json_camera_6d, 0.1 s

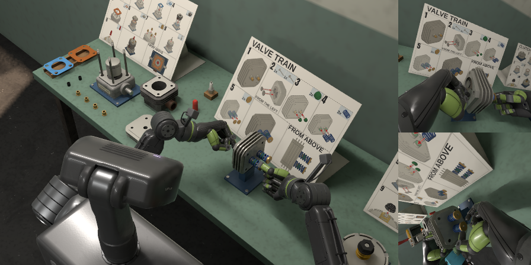R 169 96 1332, -76 -42 49, 35 36 86, 17, tips 17 25 107, 17 69 108, 6 44 74, -10 40 66, -22 39 59. L 105 50 1373, 70 71 9, -52 60 -60, 0, tips 21 -44 80, 18 -46 124, 6 -44 74, -10 -40 66, -22 -39 60. Base. Camera 1127, 0 -70 -71
{"right": {"position": [0.169, 0.096, 1.332], "rotation": [0.542, -0.831, 0.124, 0.354, 0.360, 0.863], "gripper": 0.017, "thumb": [0.017, 0.025, 0.107], "index": [0.017, 0.069, 0.108], "middle": [0.006, 0.044, 0.074], "ring": [-0.010, 0.040, 0.066], "little": [-0.022, 0.039, 0.059]}, "left": {"position": [0.105, 0.050, 1.373], "rotation": [0.481, -0.376, -0.792, -0.524, 0.601, -0.603], "gripper": 0.000, "thumb": [0.021, -0.044, 0.080], "index": [0.018, -0.046, 0.124], "middle": [0.006, -0.044, 0.074], "ring": [-0.010, -0.040, 0.066], "little": [-0.022, -0.039, 0.060]}, "base": [0.000, 0.000, 0.000]}

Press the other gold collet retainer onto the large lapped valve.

{"right": {"position": [0.164, 0.093, 1.334], "rotation": [0.542, -0.831, 0.124, 0.354, 0.360, 0.863], "gripper": 0.017, "thumb": [0.017, 0.025, 0.107], "index": [0.017, 0.069, 0.108], "middle": [0.006, 0.044, 0.074], "ring": [-0.010, 0.041, 0.066], "little": [-0.021, 0.039, 0.059]}, "left": {"position": [0.106, 0.051, 1.372], "rotation": [0.481, -0.375, -0.792, -0.524, 0.601, -0.603], "gripper": 0.000, "thumb": [0.021, -0.044, 0.080], "index": [0.017, -0.049, 0.125], "middle": [0.006, -0.044, 0.074], "ring": [-0.010, -0.040, 0.067], "little": [-0.022, -0.039, 0.060]}, "base": [0.000, 0.000, 0.000]}
